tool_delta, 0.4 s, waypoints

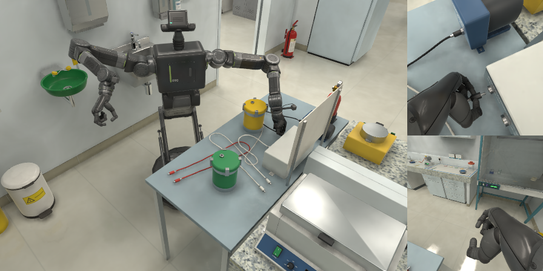R -429 825 1057, 39 85 -36, -68 0 -74, 14, tips 17 26 106, 17 68 108, 6 43 74, -10 40 66, -21 39 59. L 446 1096 1295, -11 80 -58, -58 -53 -62, 2, tips 18 -34 106, 18 -58 108, 6 -45 63, -10 -43 55, -22 -42 51. Base. Camera 1126, 0 64 76, 100 0 0

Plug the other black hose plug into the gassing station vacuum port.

R500500500500500501501t500500500i500501500m500500500r500500500l500501500 L504500501501504498498t501492496i502510495m500501500r500500500l500500500 B500500500
